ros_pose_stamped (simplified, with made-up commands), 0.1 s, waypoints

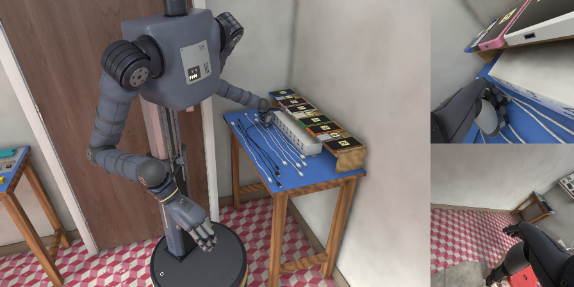R 340 -301 179, 0 0 -100, 99 17 0, 96, tips 15 -12 123, 21 106 124, 4 106 125, -13 107 122, -28 104 102. L 43 629 -5, -2 8 -100, 35 -93 -8, 2, tips 17 -35 105, 18 -59 107, 7 -44 69, -10 -40 61, -21 -40 54. Base. Camera 752 -673 830, -55 64 -54, 78 62 -5
right_pose: {position: {x: 0.3400, y: -0.3015, z: 0.1787}, orientation: {x: -0.644, y: -0.765, z: 0.001, w: 0.001}}
right_gripper: {position: 0.0960}
right_thumb: {thumb_x: 0.0150, thumb_y: -0.0121, thumb_z: 0.1230}
right_index: {index_x: 0.0211, index_y: 0.1057, index_z: 0.1242}
right_middle: {middle_x: 0.0039, middle_y: 0.1064, middle_z: 0.1253}
right_ring: {ring_x: -0.0126, ring_y: 0.1068, ring_z: 0.1216}
right_little: {little_x: -0.0282, little_y: 0.1044, little_z: 0.1022}
left_pose: {position: {x: 0.0429, y: 0.6290, z: -0.0048}, orientation: {x: -0.983, y: -0.180, z: 0.004, w: 0.040}}
left_gripper: {position: 0.0018}
left_thumb: {thumb_x: 0.0172, thumb_y: -0.0346, thumb_z: 0.1051}
left_index: {index_x: 0.0182, index_y: -0.0592, index_z: 0.1073}
left_middle: {middle_x: 0.0066, middle_y: -0.0435, middle_z: 0.0686}
left_ring: {ring_x: -0.0095, ring_y: -0.0399, ring_z: 0.0605}
left_little: {little_x: -0.0211, little_y: -0.0400, little_z: 0.0545}
base: {forward: 0.0000, left: 0.0000, turn_left: 0.000}

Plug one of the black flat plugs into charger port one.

right_pose: {position: {x: 0.3399, y: -0.3000, z: 0.1791}, orientation: {x: -0.644, y: -0.765, z: 0.000, w: 0.000}}
right_thumb: {thumb_x: 0.0149, thumb_y: -0.0120, thumb_z: 0.1231}
right_index: {index_x: 0.0211, index_y: 0.1056, index_z: 0.1243}
right_middle: {middle_x: 0.0039, middle_y: 0.1063, middle_z: 0.1253}
right_ring: {ring_x: -0.0126, ring_y: 0.1067, ring_z: 0.1216}
right_little: {little_x: -0.0282, little_y: 0.1043, little_z: 0.1022}
left_pose: {position: {x: 0.0420, y: 0.6296, z: -0.0086}, orientation: {x: -0.982, y: -0.184, z: 0.007, w: 0.036}}
left_gripper: {position: 0.0000}
left_thumb: {thumb_x: 0.0181, thumb_y: -0.0411, thumb_z: 0.1028}
left_index: {index_x: 0.0193, index_y: -0.0516, index_z: 0.1034}
left_middle: {middle_x: 0.0066, middle_y: -0.0435, middle_z: 0.0665}
left_ring: {ring_x: -0.0096, ring_y: -0.0400, ring_z: 0.0594}
left_little: {little_x: -0.0209, little_y: -0.0397, little_z: 0.0539}
base: {forward: -0.0002, left: 0.0000, turn_left: 0.001}
